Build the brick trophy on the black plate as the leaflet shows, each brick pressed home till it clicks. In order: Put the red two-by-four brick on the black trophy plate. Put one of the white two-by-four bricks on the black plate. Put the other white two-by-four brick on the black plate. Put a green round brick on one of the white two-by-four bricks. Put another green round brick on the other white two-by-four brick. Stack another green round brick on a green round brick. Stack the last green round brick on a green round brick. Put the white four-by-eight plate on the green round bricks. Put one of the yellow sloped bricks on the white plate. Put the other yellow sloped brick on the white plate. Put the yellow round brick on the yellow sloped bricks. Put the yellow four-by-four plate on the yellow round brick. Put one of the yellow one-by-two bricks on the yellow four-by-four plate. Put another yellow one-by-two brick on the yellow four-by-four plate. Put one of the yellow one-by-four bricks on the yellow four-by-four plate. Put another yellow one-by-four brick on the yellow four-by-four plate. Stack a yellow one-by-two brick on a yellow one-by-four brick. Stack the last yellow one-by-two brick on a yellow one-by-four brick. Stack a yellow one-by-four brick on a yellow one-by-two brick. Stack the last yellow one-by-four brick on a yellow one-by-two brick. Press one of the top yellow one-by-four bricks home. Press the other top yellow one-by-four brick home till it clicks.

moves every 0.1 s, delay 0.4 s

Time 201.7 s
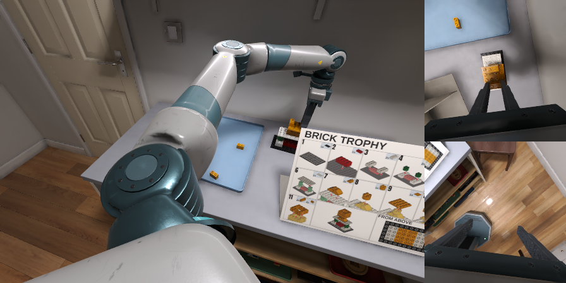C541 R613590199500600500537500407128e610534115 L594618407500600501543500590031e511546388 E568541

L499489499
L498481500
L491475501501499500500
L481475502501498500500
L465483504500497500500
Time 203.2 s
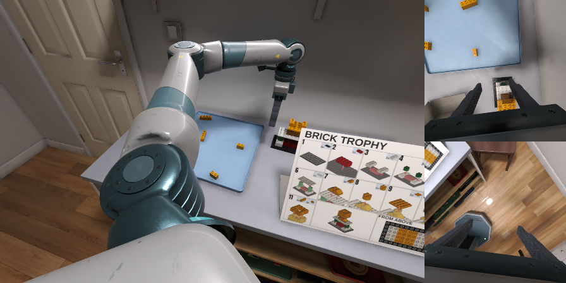C541 R613590199500600500537500407128e611534115 L558615413500600500535500594078e475549392 E568541

L436515509500496501500
L436514509500496501500
L435514509500496500500e451513482
Re501503501 L435514509500496500500e453515480
L436515509500497500500
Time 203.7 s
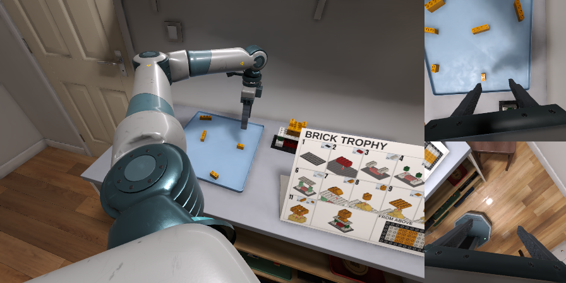C541 R613590199500600500537500407128e611534115 L530622418500600500530499595078e450554388 E568541

L439518508500497500500
L443522507500496500500
L455524506500496501500
L468523504500496501500e485507490
L483519502e493505495
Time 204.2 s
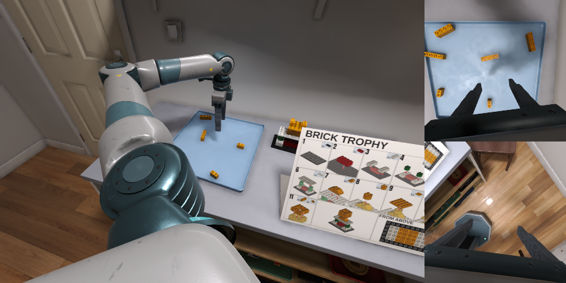C541 R613589199500600500537500407128e611534115 L503628423501600500525500597078e429559380 E568541

L492513500500498500500
L497507499
hold
hold
hold
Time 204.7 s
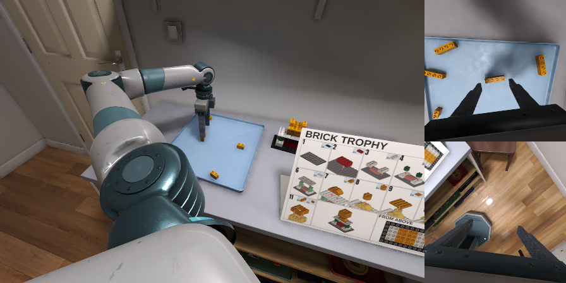C541 R614590199500600500537500407128e611535115 L490638425500600500520500598078e422562375 E568541

L500503499
L500507498
L500512498
L500514499
L500512499
L500509499
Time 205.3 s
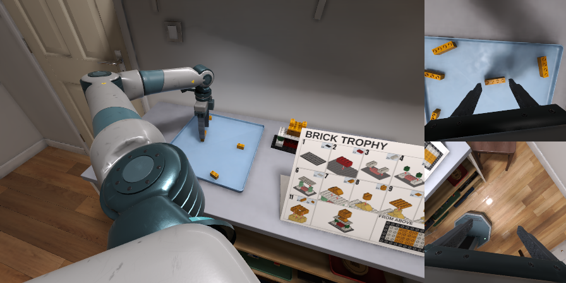C541 R614590199500600500537500407128e611535115 L490639425500600500520500598078e422562375 E568541

hold
hold
hold
L499499499500500500460
L499499499500500500460
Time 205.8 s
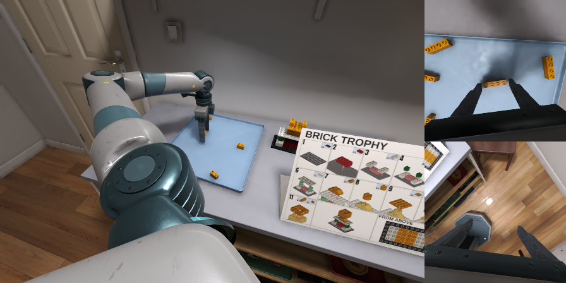C541 R614590199500600500537500407128e611535115 L490645424500600500520500598078e422562376 E568541

L499499499500500500460
L500499499500500500490
L500499499500500500490
L500499499500500500490
hold
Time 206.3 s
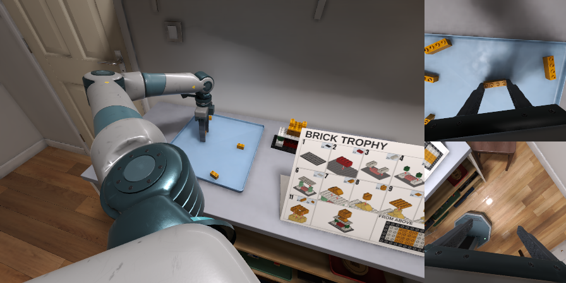C541 R614590199500600500537500407128e611535115 L490645425500600500520500598062e422562376 E568541

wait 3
L501491499500504500500
L503482498500508500500
L512474496500514500500
L522471493500519500500
L534471491500522500500
L543473490500524500500
L548476488500524500500
L550478488500524500500
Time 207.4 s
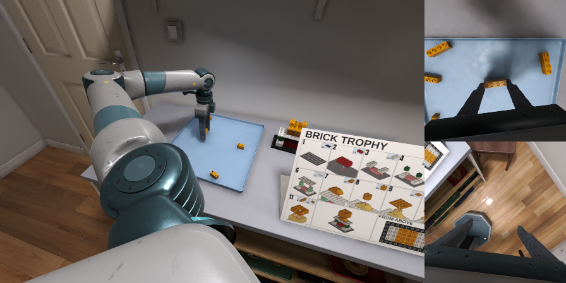C541 R614590199500600500537500407128e611535115 L493640424500600500530500595062e424561377 E568541

L551479487500524500500
L551480487500524499500
L551480487500523499500
L551480488500523499500
L551480488500523500500
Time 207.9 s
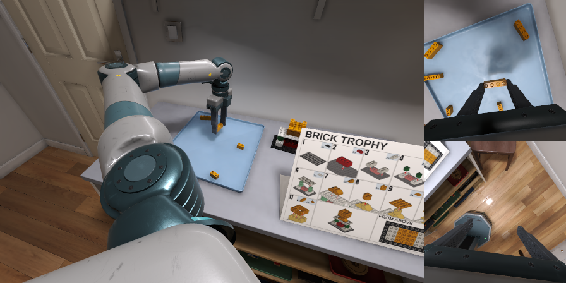C541 R613590199500600500537500407128e611535115 L511629420500600500561500579062e436557384 E568541

L551481488500524500500
L551481487500524500500e548487510
L551481487500524499500e549486509
L551480487501524499500e549484507
L551480487501524499500
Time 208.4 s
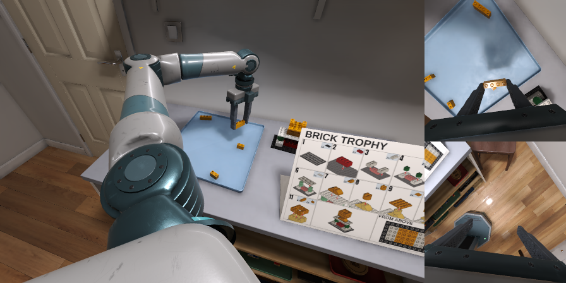C541 R613590199500600500537500407128e611535115 L533621415500600500585500553062e454554390 E568541

L551480488501524500500
L551480488500523500500
L552481487500523500500
L551482487500524499500
L548486488501524499500
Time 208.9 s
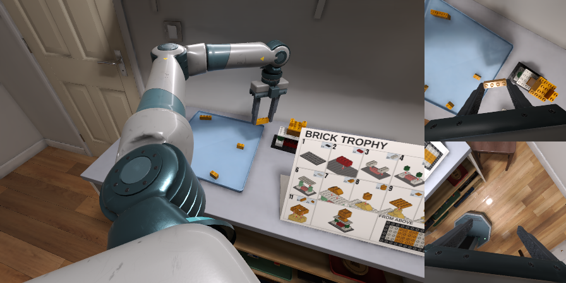C541 R613589199500600500537500407128e611534115 L553614410500600500597500523062e470548392 E568541

L544491489501524499500
L535500491500523500500
L525507494500523500500
L513511496500518500500
L505510498501512499500
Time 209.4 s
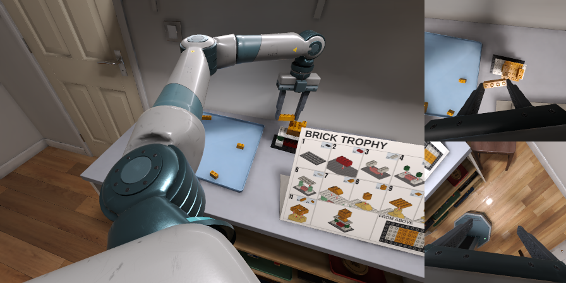C541 R613589199500600500537500407128e610534115 L575607405500600500599500488062e491543391 E568541

L500506499
hold
hold
hold
hold
